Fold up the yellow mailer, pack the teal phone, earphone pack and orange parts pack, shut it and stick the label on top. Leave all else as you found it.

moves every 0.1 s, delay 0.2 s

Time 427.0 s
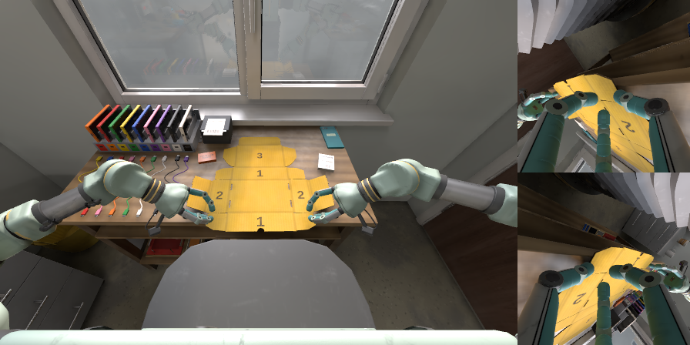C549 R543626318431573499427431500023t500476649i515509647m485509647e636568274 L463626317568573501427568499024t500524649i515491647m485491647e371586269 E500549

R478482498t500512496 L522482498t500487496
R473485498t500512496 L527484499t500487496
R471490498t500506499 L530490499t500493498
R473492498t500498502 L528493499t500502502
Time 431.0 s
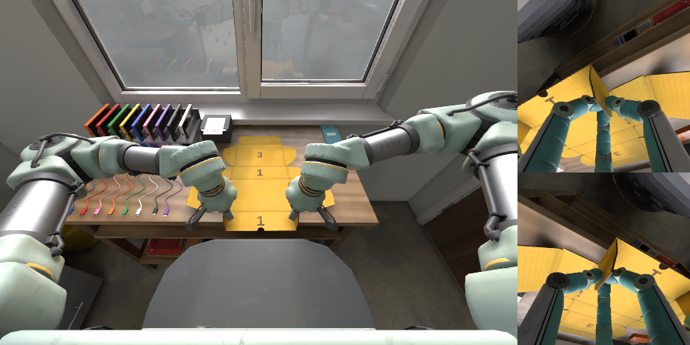C549 R529620318495598517400495499000t500490644i505504643m495504643e599546314 L477621317505598517400505499000t500510644i505496643m494496642e405567312 E500549

hold
R500499501496500500500 L501498501496500500500
R500498504492499500500 L502497503492500500500
R501498506489499500500 L502497505489500500500
R501497507488499500500 L502498506488501500500
R500498506487499500500 L501498506487501500500
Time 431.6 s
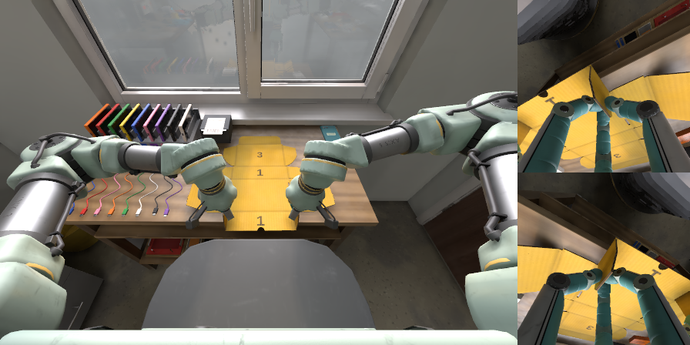C549 R529620318495599514400495499000t500490644i505503642m495503642e600546314 L477620318505599513400505499000t500509644i505496643m494496642e405567312 E500549

R500498506487499500500 L500498506487501499500
R499499506487499500500 L500499506488500499500
R500499506488499500500 L500500506488500499500
R499499506488500500500 L500500506488501500500
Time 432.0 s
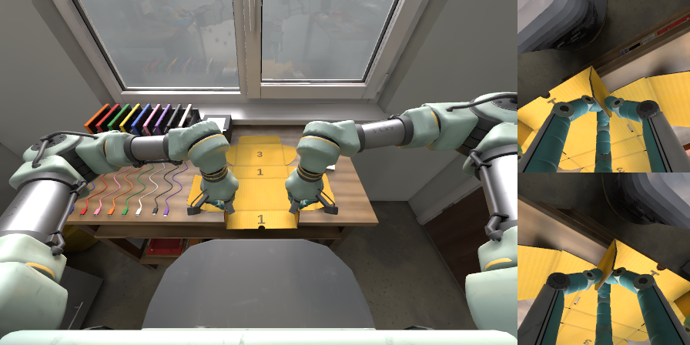C549 R529620320495600498400495498000t500490644i505503643m495503642e600546314 L478620320505600498400505499000t500509644i505496643m495496642e406567313 E500549

R500500506488500500500 L500500506487501500500t500482488m520513484
R500500506487500500500 L500500507487501500500
R500501507487499500500 L500501507487501500500
R500502507487499500500 L500502507488501500500
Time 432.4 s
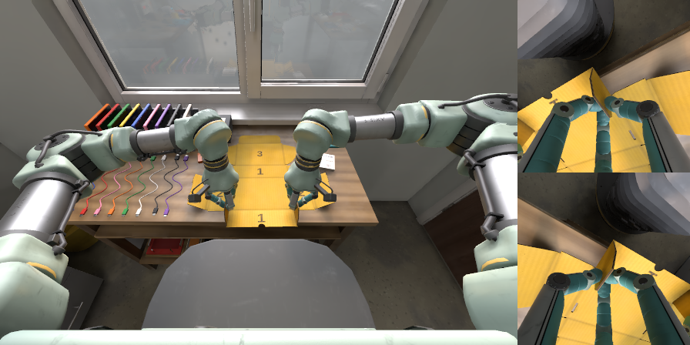C549 R529620322495599484400495499000t500490644i506503643m495503642e598547315 L478620322505599484400505499000t500509644i505496643m495496642e407567313 E500549

R500502507488499500500 L500502507488501500500
R500503507488499500500 L500503507488500500500t500482489
R500504508487499500500 L500504508487500500500
R500507511485499500500 L500506511485501500500
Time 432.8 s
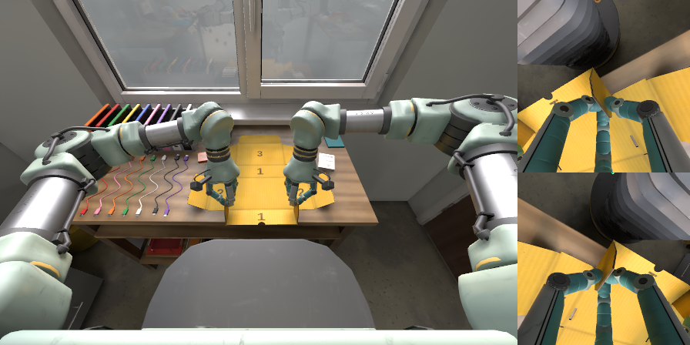C549 R529620325496595469400495498000t500490644i506503643m495503642e595548317 L478620324505595469400505499000t500509644i505496643m495496642e410567315 E500549

R500509514483499500500 L500509514483501500500
R500512516483499500500 L499512516483501500500
R500514516485499500500 L499514516485501500500
R501517513489499499500 L499517513489501500500
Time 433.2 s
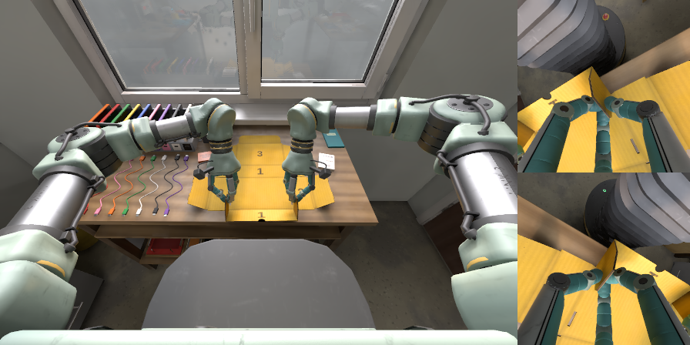C549 R529620328496588453400494498000t500490644i506504643m495503642e589550320 L478620328505588453400505499000t500509644i505496643m495496642e416566318 E500549

R501519510492499499500 L499518511492501500500
R501519507 L499519507
R501519504 L499518505
R501514503500500500500 L500514502500500500500
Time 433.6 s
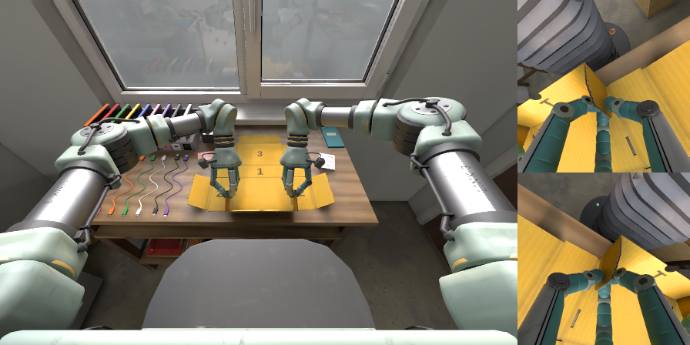C549 R528623333496580440400494498000t500491643i505504642m495504642e579553322 L478624333505580440400505498000t500509644i505495643m495496642e424566320 E500549

R501511501m521487483 L500510501
hold
Lm521513483
hold
